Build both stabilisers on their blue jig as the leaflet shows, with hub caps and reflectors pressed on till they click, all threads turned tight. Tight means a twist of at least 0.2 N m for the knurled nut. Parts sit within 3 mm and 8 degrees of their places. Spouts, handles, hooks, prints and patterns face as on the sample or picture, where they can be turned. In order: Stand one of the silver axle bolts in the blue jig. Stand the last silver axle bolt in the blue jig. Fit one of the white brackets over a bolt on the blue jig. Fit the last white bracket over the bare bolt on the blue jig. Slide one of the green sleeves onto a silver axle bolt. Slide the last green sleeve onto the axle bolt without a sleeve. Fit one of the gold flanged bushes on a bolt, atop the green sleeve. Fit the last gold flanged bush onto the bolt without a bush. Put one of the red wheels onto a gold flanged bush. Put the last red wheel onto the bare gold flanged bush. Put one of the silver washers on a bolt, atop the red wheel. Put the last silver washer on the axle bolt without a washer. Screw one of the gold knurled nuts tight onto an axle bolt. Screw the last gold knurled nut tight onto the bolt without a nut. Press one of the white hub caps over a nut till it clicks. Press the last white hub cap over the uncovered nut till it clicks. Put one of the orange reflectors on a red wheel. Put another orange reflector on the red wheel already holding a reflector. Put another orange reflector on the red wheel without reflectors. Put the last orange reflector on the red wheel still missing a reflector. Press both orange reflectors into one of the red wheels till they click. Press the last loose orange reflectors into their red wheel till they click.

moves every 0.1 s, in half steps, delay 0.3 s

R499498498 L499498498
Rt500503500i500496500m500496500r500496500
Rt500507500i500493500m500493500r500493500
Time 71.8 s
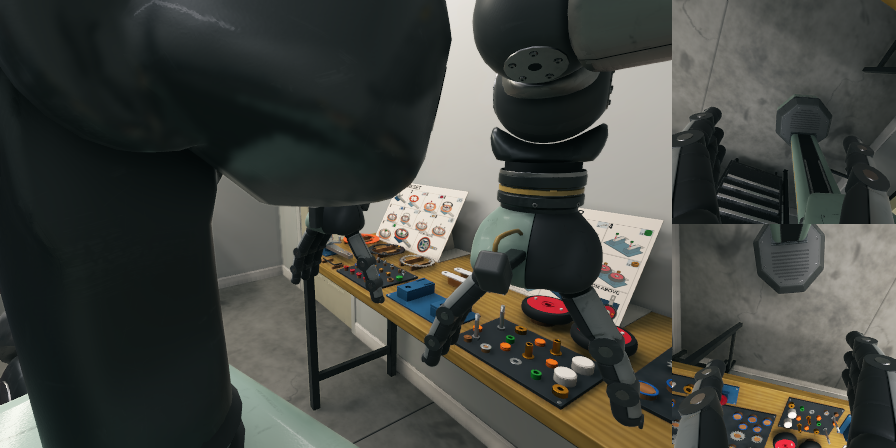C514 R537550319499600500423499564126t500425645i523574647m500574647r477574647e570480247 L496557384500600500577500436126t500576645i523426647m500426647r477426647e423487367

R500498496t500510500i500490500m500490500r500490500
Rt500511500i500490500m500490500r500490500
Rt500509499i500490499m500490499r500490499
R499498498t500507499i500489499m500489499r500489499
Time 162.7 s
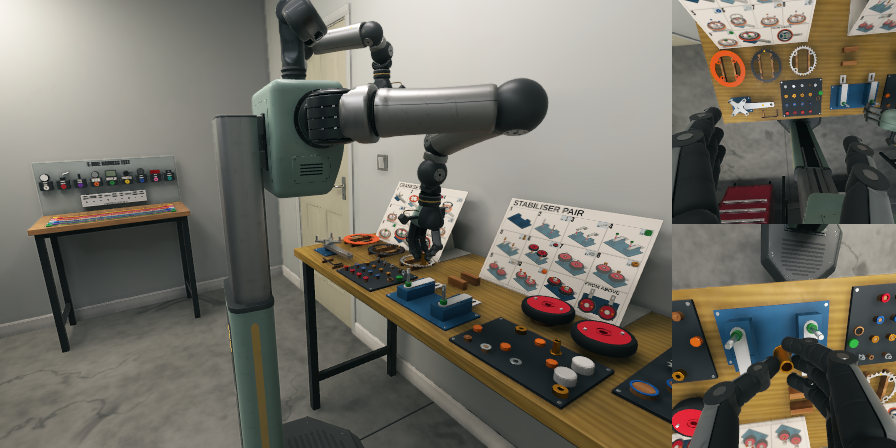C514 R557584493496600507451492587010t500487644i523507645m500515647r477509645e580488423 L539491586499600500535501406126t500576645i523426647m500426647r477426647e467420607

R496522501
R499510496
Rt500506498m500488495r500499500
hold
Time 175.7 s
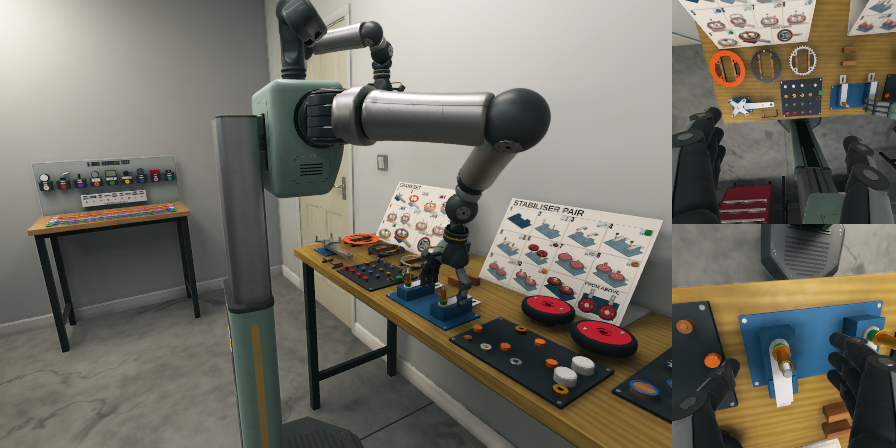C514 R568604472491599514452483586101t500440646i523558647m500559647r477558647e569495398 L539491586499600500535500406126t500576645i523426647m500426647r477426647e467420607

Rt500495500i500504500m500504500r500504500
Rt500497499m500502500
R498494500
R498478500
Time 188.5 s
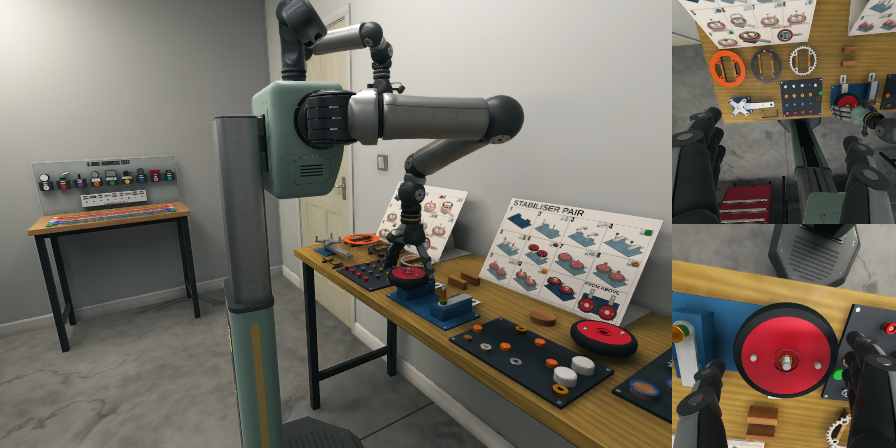C514 R551600504500600501432499573126t500425645i523574646m500574647r477574647e583492447 L539491586499600500535500406126t500576645i523426647m500426647r477426647e467420607

R585506431500506500500
R583506434500506500500e481490426
R582506436500506500500
R584504438500504498500
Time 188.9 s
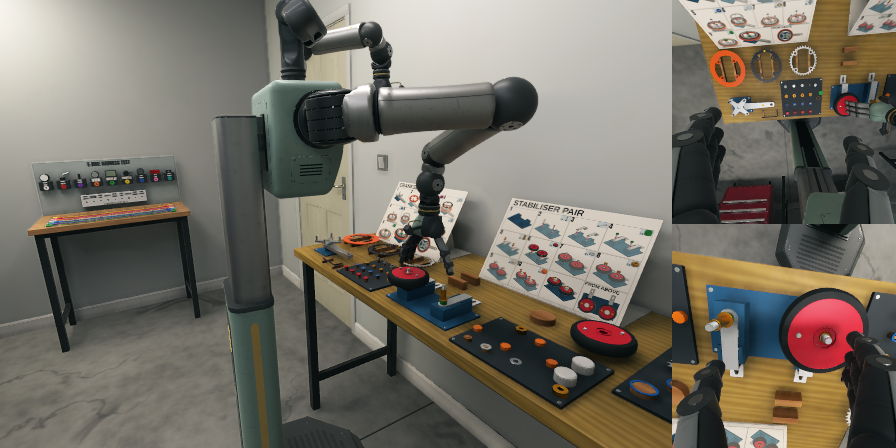C514 R564593494499600501435499576126t500425645i523574646m500574647r477574647e582487430 L539491587500600500535500406126t500576645i523426647m500426647r477426647e467420607

R582504438500506498500
R584504436
R583506434500506500500
R584506436500506500500e492496483
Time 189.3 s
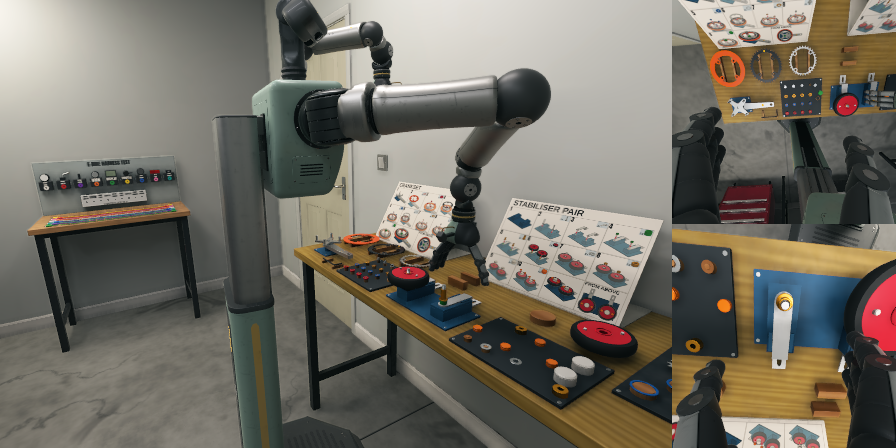C514 R583595479499600501438499578126t500425645i523574646m500574647r477574647e577486415 L539491586499600500535500406126t500576645i523426647m500426647r477426647e467420607

R584504436498506498500
R584502438498506498500
R582506436500506498500
R582506436500506498500
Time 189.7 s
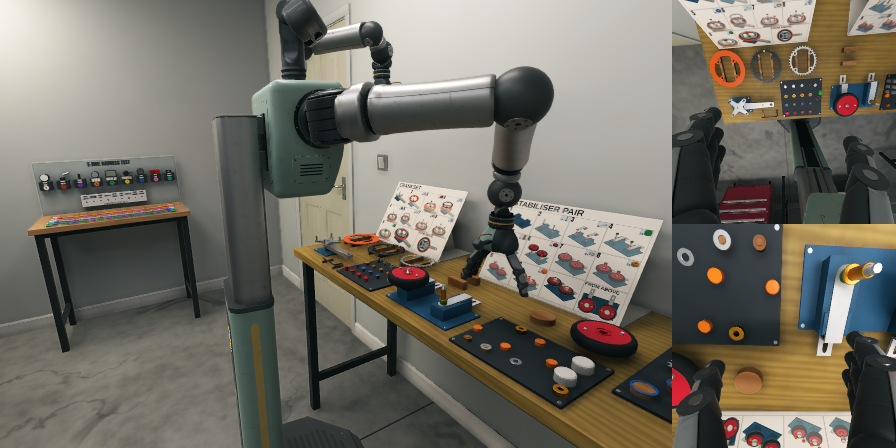C514 R602596464499600501441498581126t500425645i523574646m500574647r477574647e574486407 L539490586499600500535500406126t500576645i523426647m500426647r477426647e467420607

R582504436500506500500
R584504436500506498500
R584504436500506498500
R580508438498506500500
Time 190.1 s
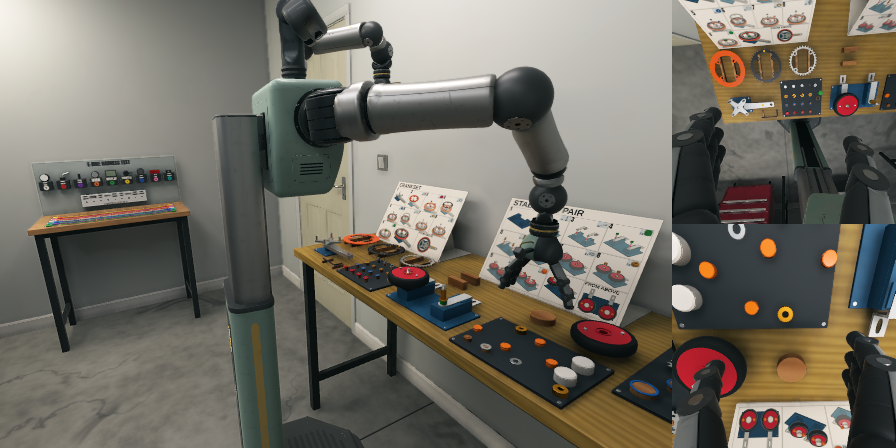C514 R620597450499600500445499583126t500425645i523574646m500574647r477574647e574487406 L539491586499600500535500406126t500576645i523426647m500426647r477426647e467420607

R575510443498506498500
R553516458
R527524478500502498500
R507522493
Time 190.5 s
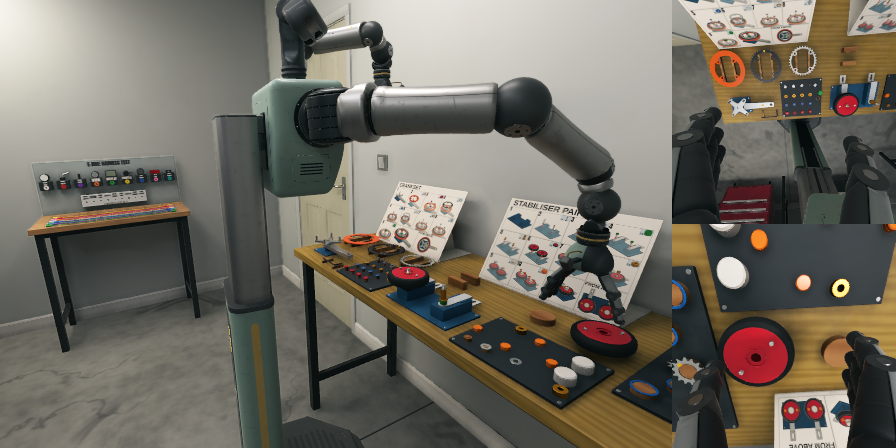C514 R639599436498600500449499586126t500425645i523574646m500574647r477574647e577490414 L539490586500600500535500406126t500576645i523426647m500426647r477426647e467420607

R500510498
hold
R496498501
hold
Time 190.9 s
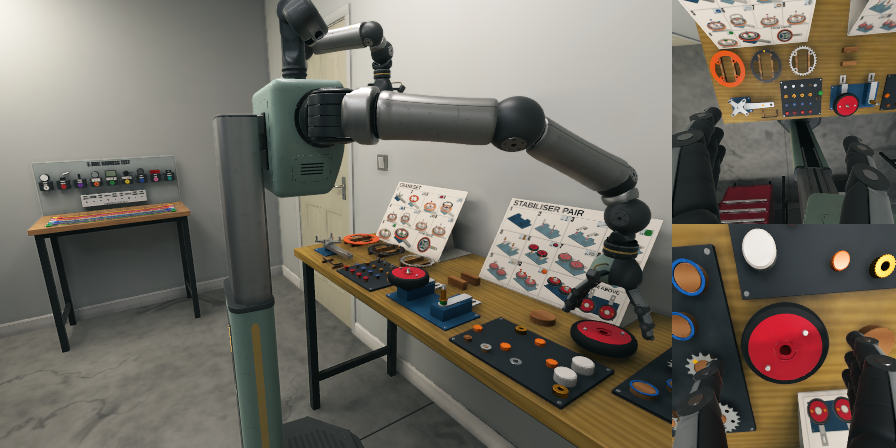C514 R647604430499600500450499587126t500425645i523574646m500574647r477574647e580497422 L539491586499600500535500406126t500576645i523426647m500426647r477426647e467420607

hold
hold
hold
R494496501
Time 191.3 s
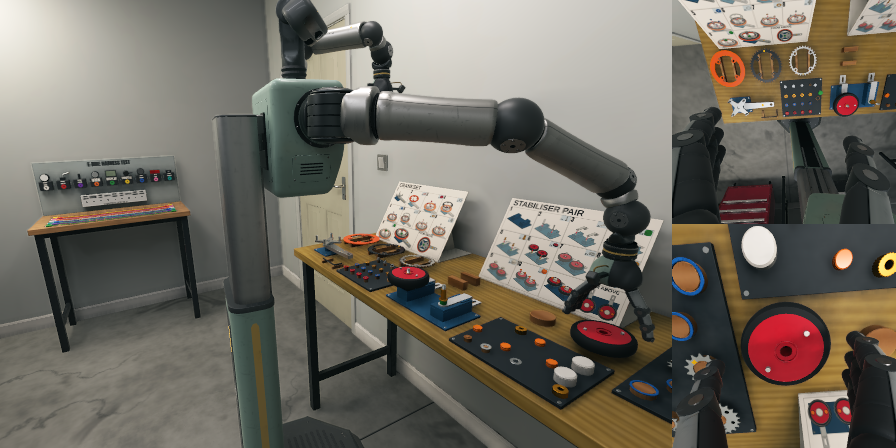C514 R647605430499600500450500587126t500425645i523574646m500574647r477574647e580497422 L539490586499600500535500406126t500576645i523426647m500426647r477426647e467420607

R494494503
hold
hold
hold
R496516501
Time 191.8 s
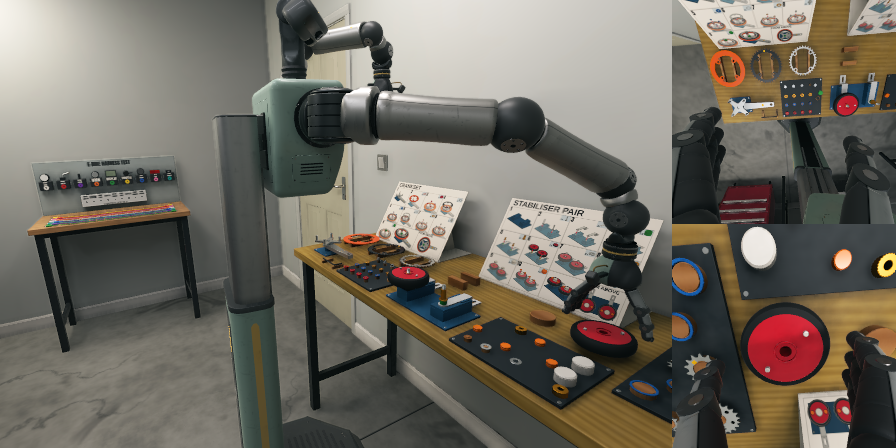C514 R647604430499600500450500587126t500425645i523574646m500574647r477574647e580497421 L539491586499600500535500406126t500576645i523426647m500426647r477426647e467420607

R496534503
R496544503
R496544501t500502500i500498500m500498500r500498500
R496532501t500506500i500494500m500494500r500495500
R498512500t500509500i500491500m500491500r500492500
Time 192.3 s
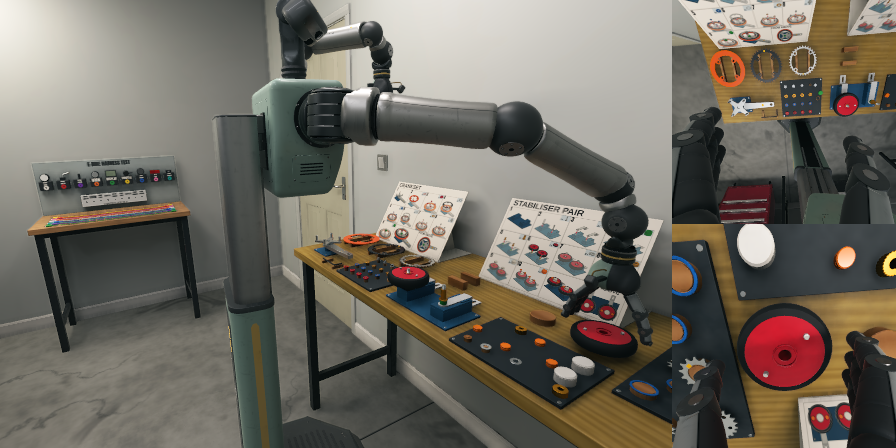C514 R647608430499600500450500587126t500425645i523574646m500574647r477574647e580499423 L539490586499600500535500406126t500576645i523426647m500426647r477426647e467420607

R496500501t500505500i500495500m500496500r500496500
Rt500503500i500495500m500501500r500496500
Rt500502501i500498500m500498500r500499500
Rt500513504i500493502m500491502r500493502
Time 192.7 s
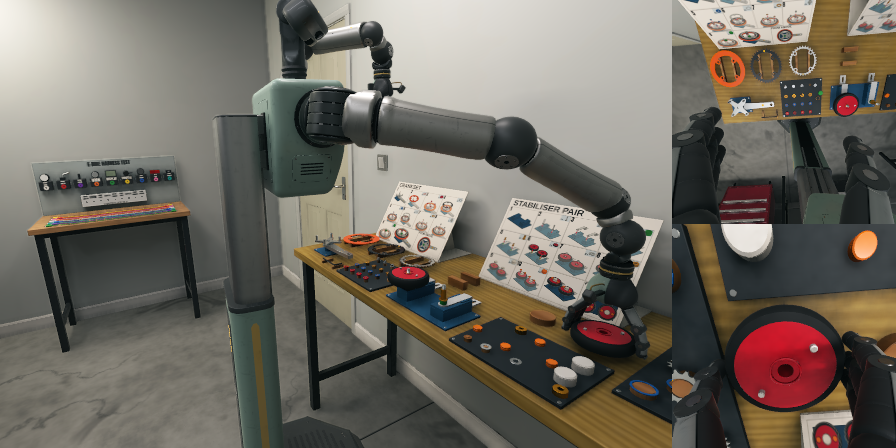C514 R647615430499600500450500587124t500428645i523570647m500570647r477570647e580505427 L539491586499600500535500406126t500576645i523426647m500426647r477426647e467420607

Rt500525505i500488503m500485503r500487503
Rt500529504i500486503m500484503r500485503
Rt500529503i500485502m500483503r500485502
Rt500529502m500482503
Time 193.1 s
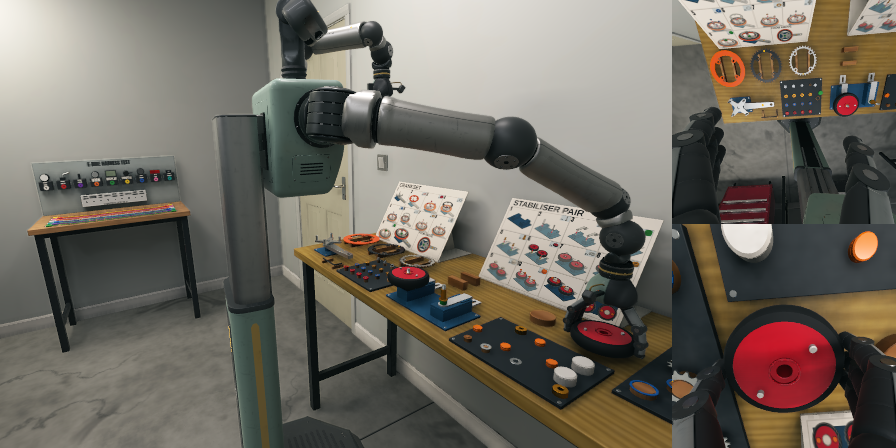C514 R647615430500600500450500587117t500432646i523564647m500567647r477565647e580505427 L539490586500600500535500406126t500576645i523426647m500426647r477426647e467420607

Rt500528502r500484502
Ri500485502
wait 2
R496496501
R496494501
R496484501t500527503i500486502m500483503r500486502
R494474501
R487466506500504500500
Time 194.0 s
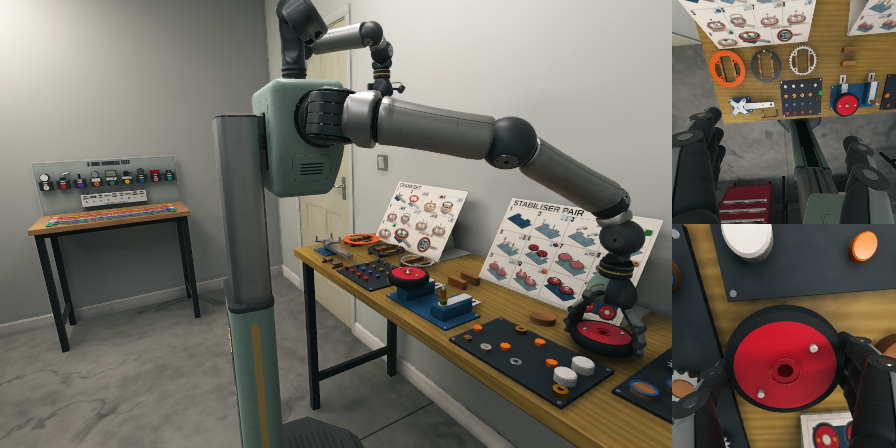C514 R647615430499600500450500587114t500434646i523563647m500567647r477564647e580505427 L539491586499600500535500406126t500576645i523426647m500426647r477426647e467420607

R475462512500506500500t500526503
R449466525500512500500
R425470539500520500500
R412472547500522500500
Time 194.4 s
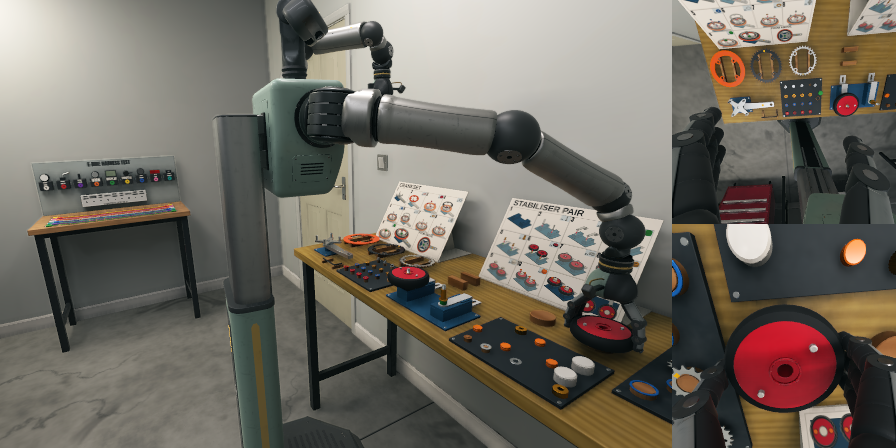C514 R646611430499600500451500587115t500434646i523563647m500567647r477564647e580501423 L539491586499600500535500406126t500576645i523426647m500426647r477426647e467420607

R410472547502522500500
R410472547502524500500
R410472547500524502500
R408474549500522502500t500525503i500487502
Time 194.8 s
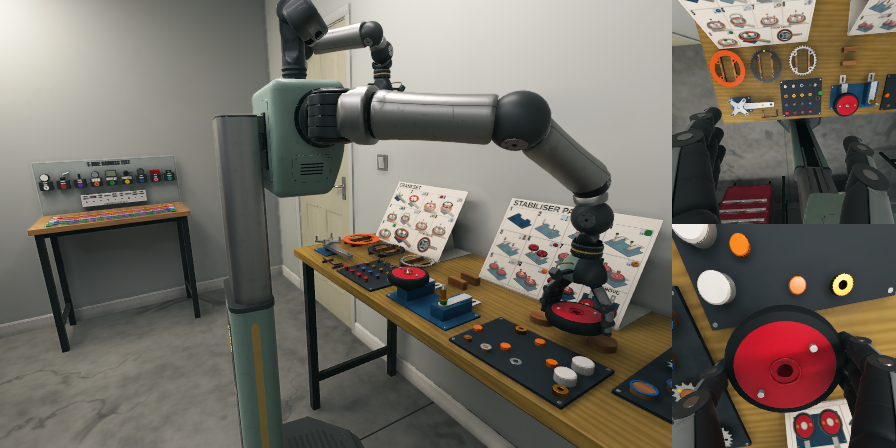C514 R634606437500600500461500592115t500434646i523563647m500567647r477564647e575494408 L539490586499600500535500406126t500576645i523426647m500426647r477426647e467420607

R410474547500522502500e490490483
R410474547500524502500e495488491
R410474547500524500500
R407474545500524500500
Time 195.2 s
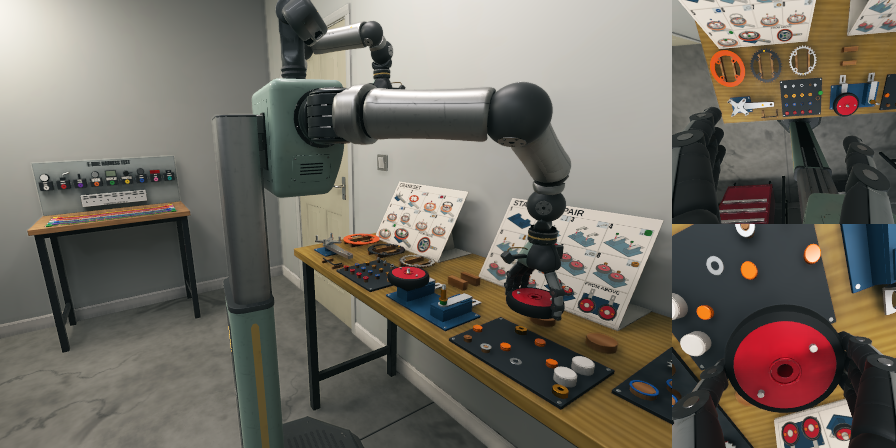C514 R615600447500600500478500597115t500434646i523563647m500567647r477564647e569493399 L539490586499600500535500406126t500576645i523426647m500426647r477426647e467420607

R409474545500524502500
R407476545500524502500
R412476547500522502500
R413480545500522502500e521494531
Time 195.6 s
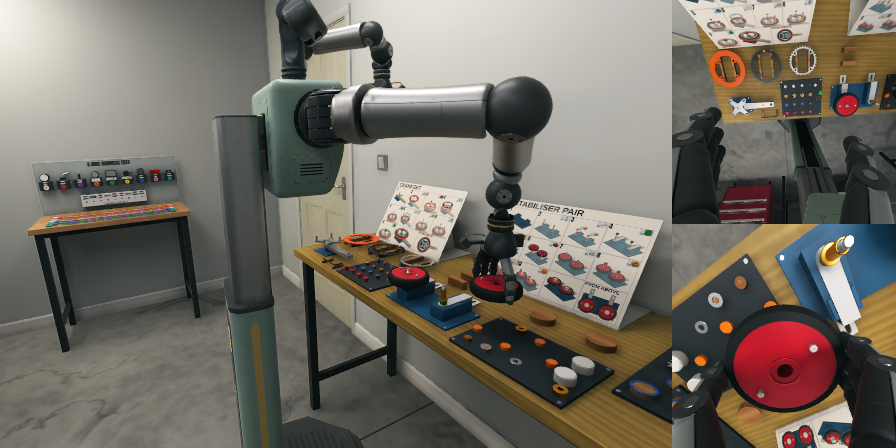C514 R596595457501600500495500600115t500434646i523563647m500567647r477564647e568491397 L539491586499600500535500406126t500576645i523426647m500426647r477426647e467420607

R423486539500520500500e524480539 Le504502499
R449502525500514500500e519486532
R477518511e511506519
R490518503500502502500e507510505
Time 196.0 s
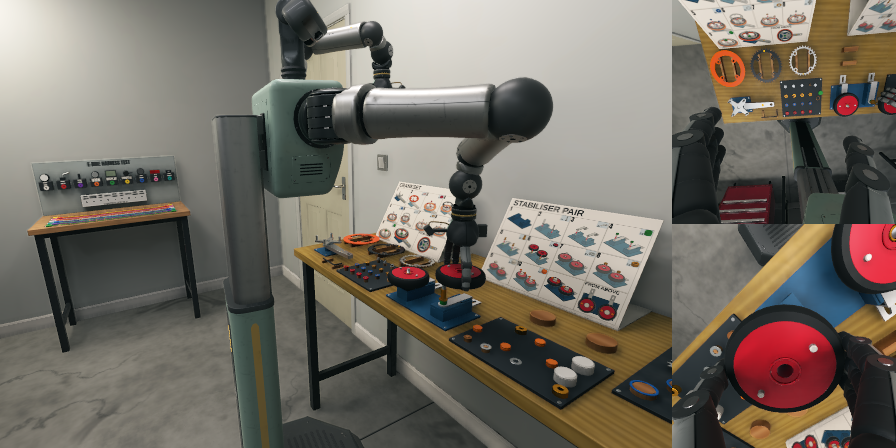C514 R577590468500600500513500599115t500434646i523563647m500567647r477564647e571491401 L539490586499600500535500406126t500576645i523426647m500426647r477426647e467420607

R496508499e502504500
hold
hold
hold
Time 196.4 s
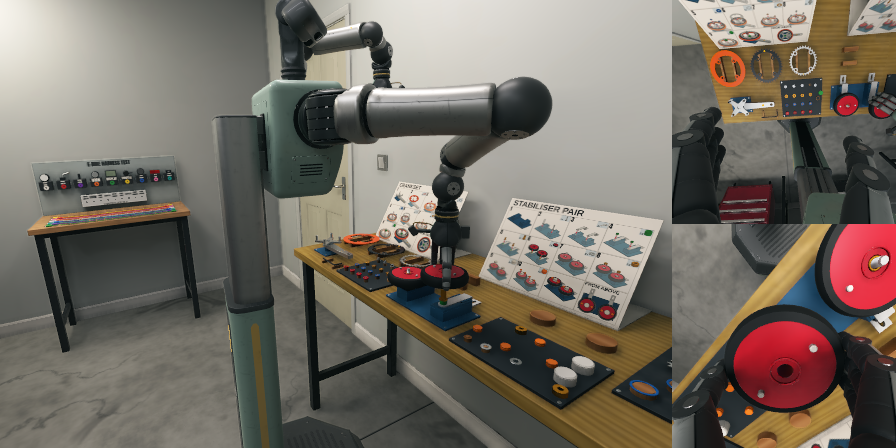C514 R568592473500600500521500598115t500434646i523563647m500567647r477564647e574490406 L539491586499600500535500406126t500576645i523426647m500426647r477426647e467420607

hold
hold
R498498500
R498504500
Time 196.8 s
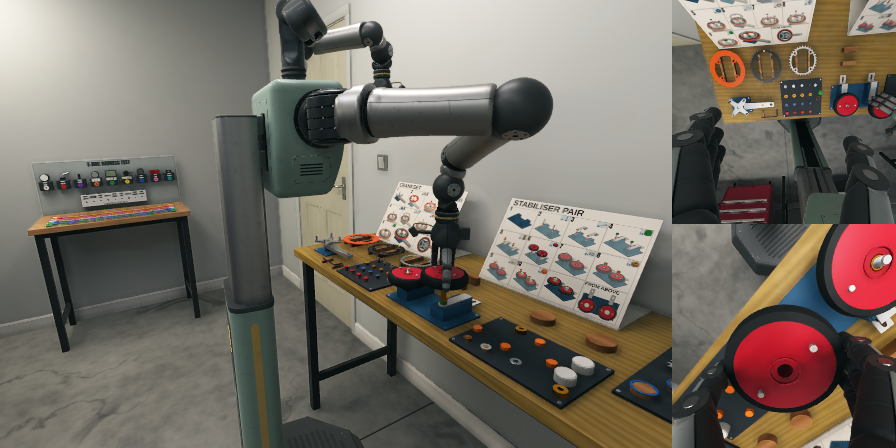C514 R568593472500600500521500598115t500434646i523563647m500567647r477564647e574491406 L539490586499600500535500406126t500576645i523426647m500426647r477426647e467420607

R500516500500502502500
R500526502
R498528502
R498528500500500500500
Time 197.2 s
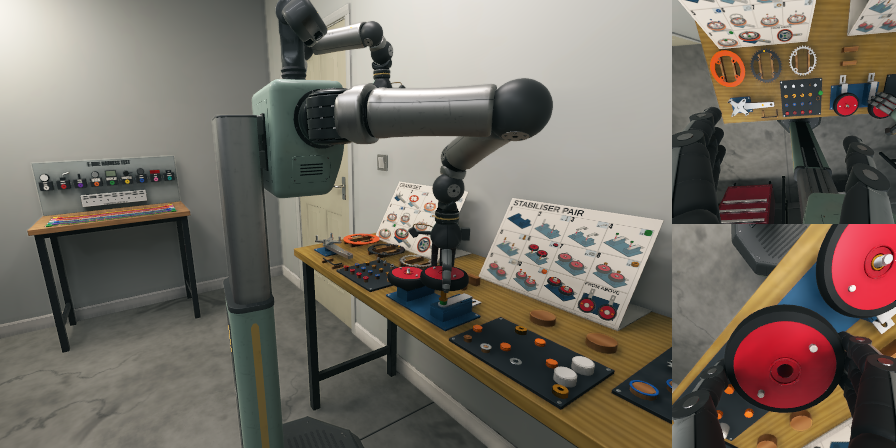C514 R568593472500600500521500598115t500434646i523563647m500567647r477564647e574491406 L539491586499600500535500406126t500576645i523426647m500426647r477426647e467420607

R498528500
R498526500
R498522500
R498516500
